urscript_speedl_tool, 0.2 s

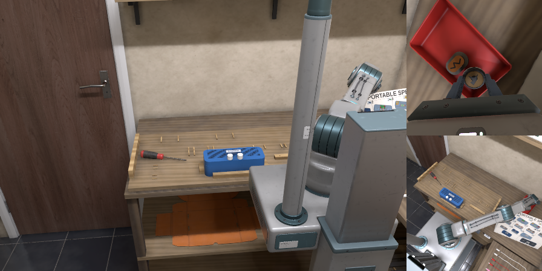R 721 768 1505, 7 99 15, 64 7 -76, 49. Base. Camera 820, -1 49 87, 100 2 0

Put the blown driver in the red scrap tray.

speedl(in_tool([0.000, 0.000, 0.000, 0.00, 0.00, 0.00]), a=5)
rq_move(164)
set_base([0.000, 0.000, 0.00])
